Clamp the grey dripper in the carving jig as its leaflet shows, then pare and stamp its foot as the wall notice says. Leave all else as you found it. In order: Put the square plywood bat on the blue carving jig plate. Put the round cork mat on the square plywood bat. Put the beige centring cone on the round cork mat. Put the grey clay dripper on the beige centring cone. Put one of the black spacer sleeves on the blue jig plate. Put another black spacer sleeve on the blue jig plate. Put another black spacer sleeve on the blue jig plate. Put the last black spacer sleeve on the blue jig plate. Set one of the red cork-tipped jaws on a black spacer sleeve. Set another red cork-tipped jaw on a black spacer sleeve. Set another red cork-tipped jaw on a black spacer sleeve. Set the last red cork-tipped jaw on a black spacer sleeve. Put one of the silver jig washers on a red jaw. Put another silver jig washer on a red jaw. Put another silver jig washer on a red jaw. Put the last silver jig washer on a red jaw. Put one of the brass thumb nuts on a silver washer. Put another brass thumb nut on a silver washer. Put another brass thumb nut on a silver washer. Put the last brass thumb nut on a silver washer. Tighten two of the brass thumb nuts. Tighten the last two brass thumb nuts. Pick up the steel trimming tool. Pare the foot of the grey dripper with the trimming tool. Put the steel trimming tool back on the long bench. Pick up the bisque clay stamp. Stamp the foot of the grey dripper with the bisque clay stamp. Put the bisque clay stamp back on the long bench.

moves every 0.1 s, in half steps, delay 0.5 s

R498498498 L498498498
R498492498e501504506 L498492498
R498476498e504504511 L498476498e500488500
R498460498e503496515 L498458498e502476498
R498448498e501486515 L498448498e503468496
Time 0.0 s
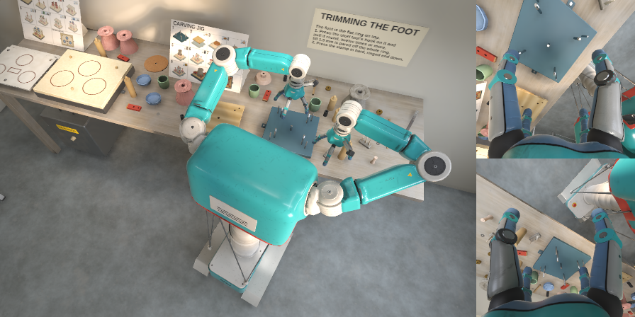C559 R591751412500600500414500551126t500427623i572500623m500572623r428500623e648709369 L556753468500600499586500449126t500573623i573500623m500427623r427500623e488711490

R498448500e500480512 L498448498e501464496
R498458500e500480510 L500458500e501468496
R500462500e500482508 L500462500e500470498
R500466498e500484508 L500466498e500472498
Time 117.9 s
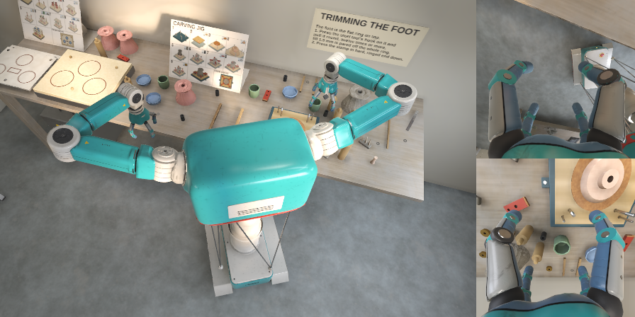C559 R603771496500600500454500589125t500431623i569500623m500569623r432500624e645710437 L400768450500600500569500572090t500552623i551500623m500448623r448500623e362706388

R582498539
R582500537500500498500
R578504536
R573510533
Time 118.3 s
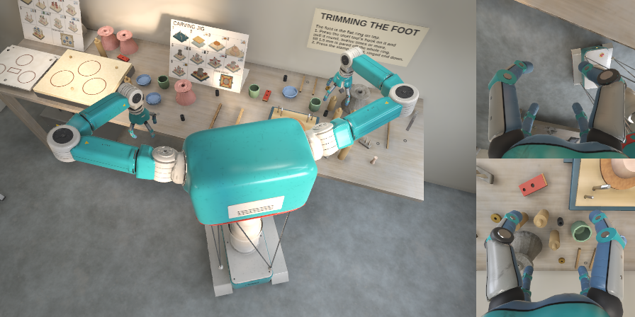C559 R619771504500600500454500589124t500432623i569500623m500569623r432500623e646710436 L400768450500600500569500572090t500552623i551500623m500448623r448500623e362706388

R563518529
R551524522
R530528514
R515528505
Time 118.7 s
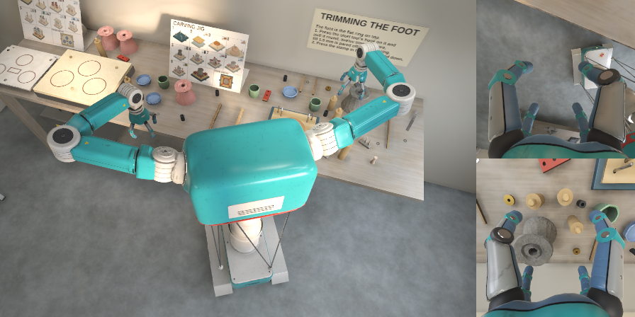C559 R639772513500600500454500589124t500432623i569500623m500569623r432500623e644714442 L400768450500600500569500572090t500552623i551500623m500448623r448500623e362706388

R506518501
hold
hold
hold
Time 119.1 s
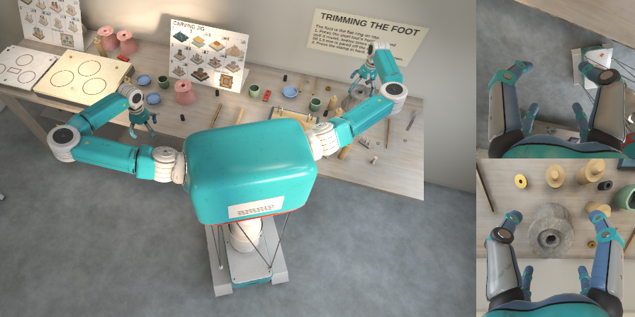C559 R650776518499600500454500589124t500432623i569500623m500569623r432500623e641718446 L400768450500600500569500572090t500552623i551500623m500448623r448500623e362706388

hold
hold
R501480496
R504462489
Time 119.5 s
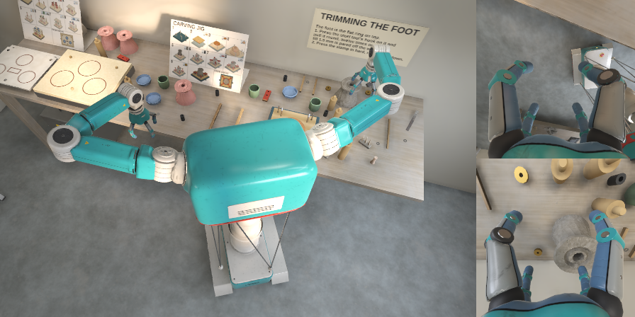C559 R653780519500600500454500589124t500432623i569500623m500569623r432500623e641720448 L400768450500600500569500572090t500552623i551500623m500448623r448500623e362706388

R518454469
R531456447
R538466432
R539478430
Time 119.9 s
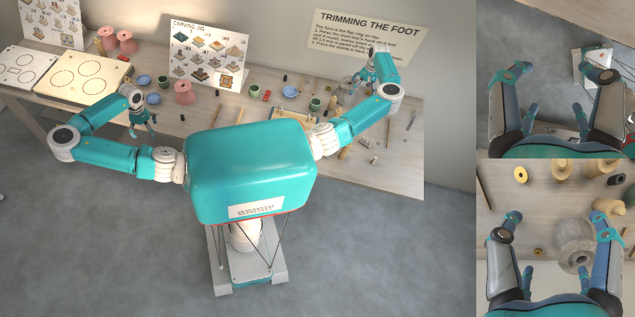C559 R652780519500600500454500589124t500432623i569500623m500569623r432500623e641720447 L400768450500600500569500572090t500552623i551500623m500448623r448500623e362706388

R532488443
R524492462
R512496480
hold
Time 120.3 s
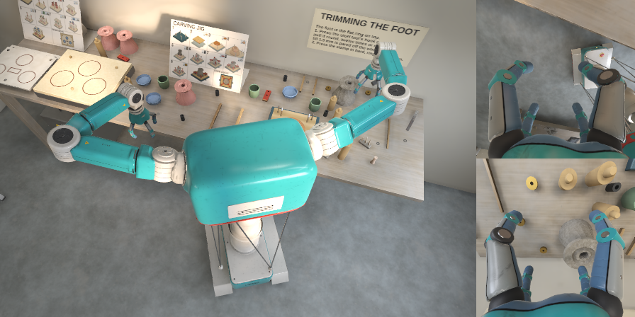C559 R657771512500600500454500589124t500432623i569500623m500569623r432500623e645713438 L400768450500600500569500572090t500552623i551500623m500448623r448500623e362706388

hold
hold
B504500505
B514500519
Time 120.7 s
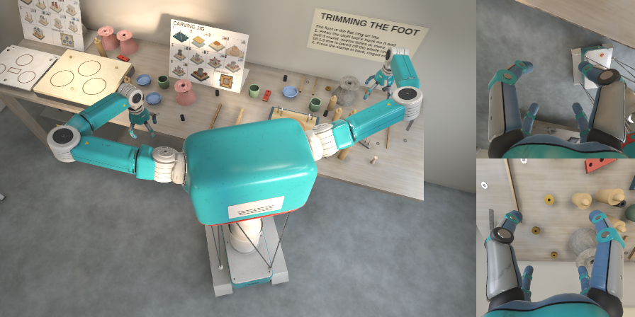C559 R663769502500600501454500589124t500432623i569500623m500569623r432500623e647708431 L400768450500600500569500572090t500552623i551500623m500448623r448500623e362706388

B526501537
R494500507 L497502504 B532501549
B531501549
L501496496 B521502534
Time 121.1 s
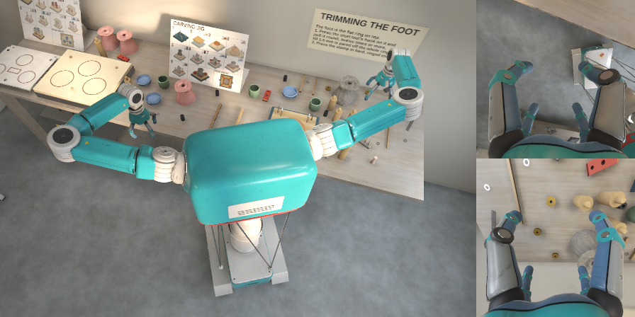C559 R663769501500600501454500589124t500432623i569500623m500569623r432500623e647707431 L400768450500600500569500572090t500552623i551500623m500448623r448500623e362706389

R503496496
R506494491 L503496496
hold
hold
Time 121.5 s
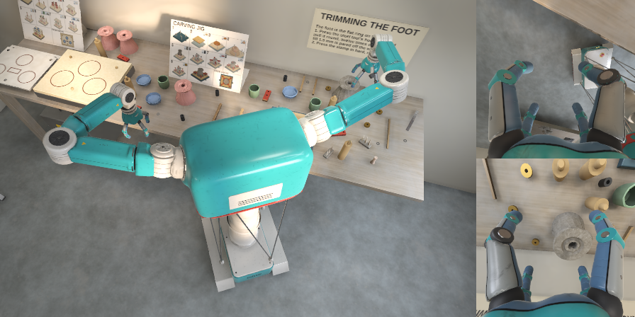C559 R645769532500600500443500582124t500432623i569500623m500569623r432500623e638707459 L390768449500600500560500580090t500552623i551500623m500448623r448500623e360706383

hold
hold
R503496495500500500500
L501496496
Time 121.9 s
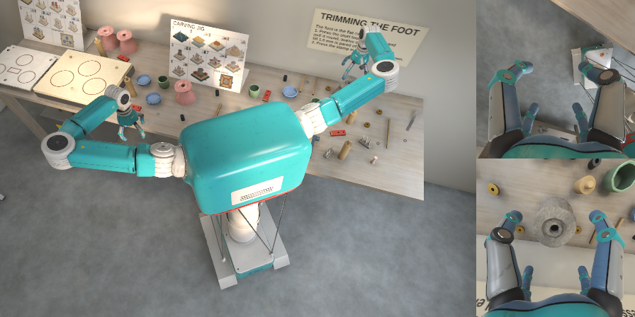C559 R642768536500600501442500581124t500432623i569500623m500569623r432500623e636707464 L389768448500600500558500581090t500552623i551500623m500448623r448500623e360706382

R500498500
hold
R500506498500494500500 B500500500
R500526500500482500500
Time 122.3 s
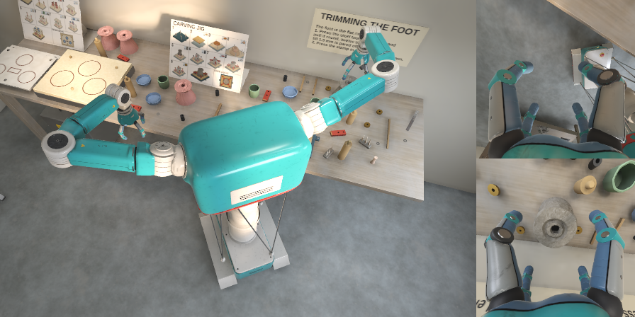C559 R643769536500600500442500581124t500432623i569500623m500569623r432500623e636707463 L389768449500600500559500581090t500552623i551500623m500448623r448500623e360706383

R498544502500470500500
R499550504500466500500
R497542504500470500500
R500520500
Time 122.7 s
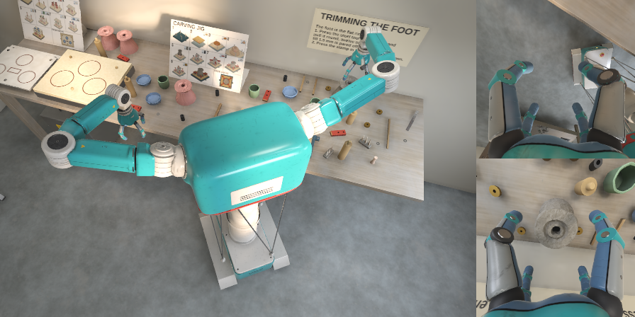C559 R643769535500600500441500581124t500432623i569500623m500569623r432500623e637707463 L389768449500600500559500581090t500552623i551500623m500448623r448500623e360706382

R500504498500496500500
hold
hold
hold
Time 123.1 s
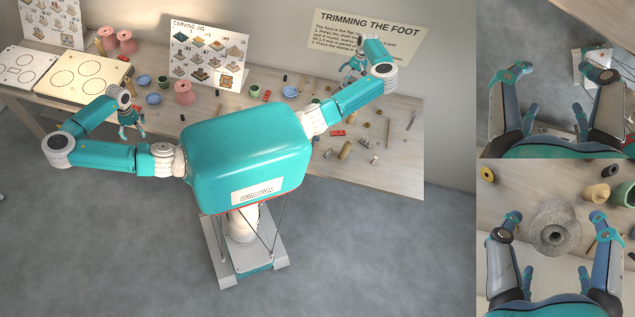C559 R643778536500600500426500567124t500432623i569500623m500569623r432500623e637710464 L389768449500600500559500581090t500552623i551500623m500448623r448500623e360706382

R500510498
R500524498
R500530498
R500526498
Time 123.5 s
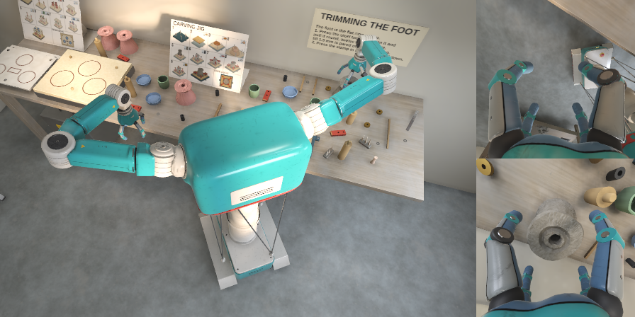C559 R642780536500600500423500564124t500432623i569500623m500569623r432500623e637711465 L389768449500600500559500581090t500552623i551500623m500448623r448500623e360706383

R500522500
R500520500
R500512498
hold
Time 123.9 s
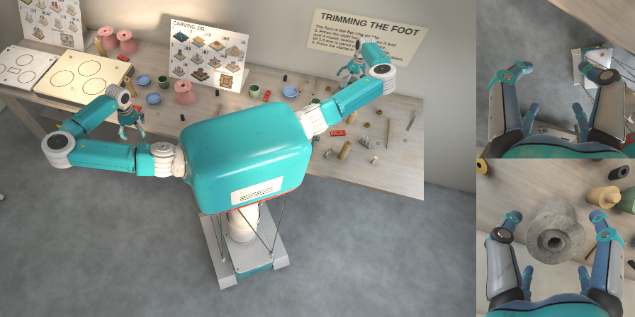C559 R642784536500600500423500564124t500432623i569500623m500569623r432500623e637712465 L389768449500600500559500581090t500552623i551500623m500448623r448500623e360706383

hold
hold
Rt500504500i496500500m500496500r503500500
Rt500512500i488500500m500488500r511500500
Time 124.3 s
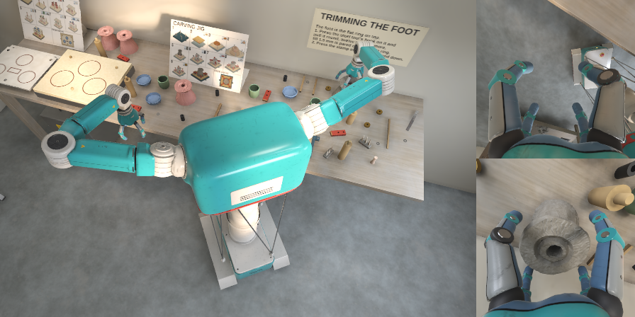C559 R642789536500600500423500564124t500432623i569500623m500569623r432500623e636715466 L389768449500600500559500581090t500552623i551500623m500448623r448500623e360706383

hold
Rt500509500i489500499m500489499r510500499
R500498500t500506500i491500500m500491500r498500500
Rt500503500i496500500m500495500
Rt500494500i499500500m500499500r502500500
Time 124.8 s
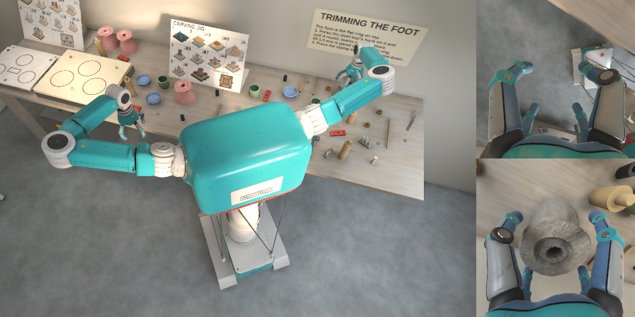C559 R642789536500600500423500564120t500434623i567500624m500567623r433500624e637715466 L389768449500600500559500581090t500552623i551500623m500448623r448500623e360706383

Rt500500501i492500500m500491500r513500501
Rt500508502i483500500m500483500r522500501
Rt500514501i477500498m500476498r526500499
hold
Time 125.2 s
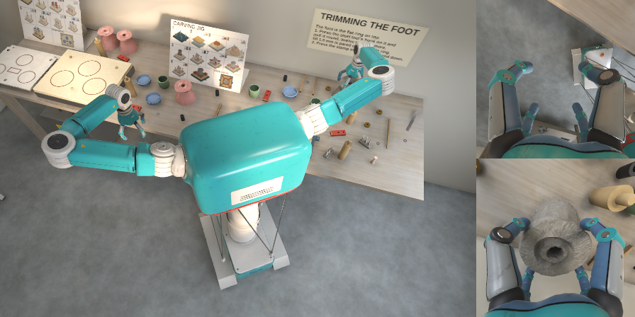C559 R643789536500600500423500564097t500444623i554500623m500554623r439500623e636715466 L389768449500600500559500581090t500552623i551500623m500448623r448500623e360706383

hold
Rr524500500
hold
hold
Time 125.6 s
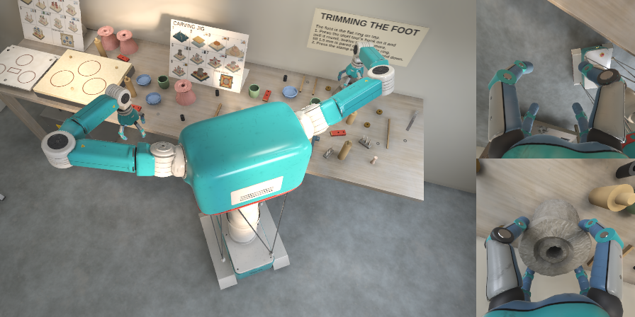C559 R642789536500600500423500564095t500443624i551500623m500551623r442500623e636715466 L389768449500600500559500581090t500552623i551500623m500448623r448500623e360706383

R502474498
R502450498
R500418500
R498394498
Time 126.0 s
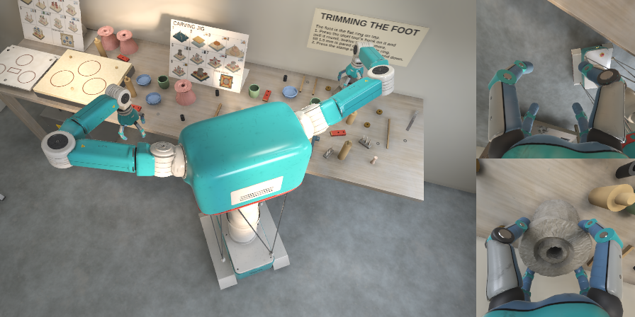C559 R642789536500600500423500564094t500444624i551500623m500551623r442500623e636715466 L389768449500600500559500581090t500552623i551500623m500448623r448500623e360706383

R498376500
R493374496
R470382488
R441396480
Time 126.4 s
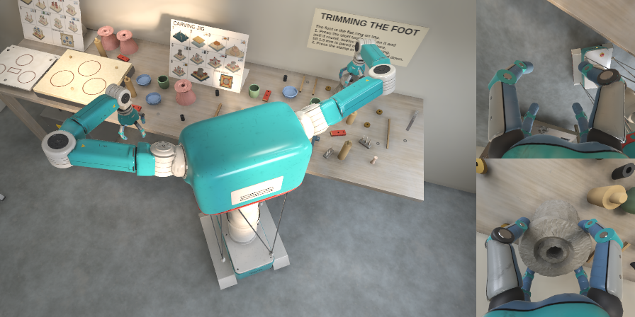C559 R643781536500600500423500564094t500443624i551500623m500551623r442500623e637712465 L389768449500600500559500581090t500552623i551500623m500448623r448500623e360706383

R410430470
R393460464
R383482462
R381490462
